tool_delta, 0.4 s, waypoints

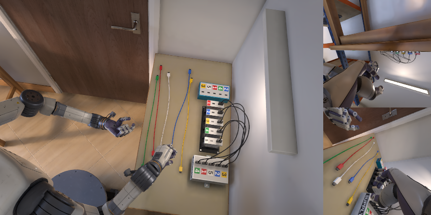R 83 1057 229, 58 81 2, 9 -9 99, 21, tips 15 29 124, 24 65 125, 6 65 125, -10 40 67, -21 39 59. L -104 1113 409, 63 -76 13, -58 -36 73, 10, tips 15 -29 124, 15 -64 126, 6 -44 74, -10 -41 67, -21 -39 59. Base. Camera 2000, 4 91 40, 100 -4 0

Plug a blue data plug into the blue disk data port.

R500500501500500500514t499483502i498520503m499486486r500500501l501500500 L500500500t500500500i500500500m500500500r500500500l501500499 B500500500
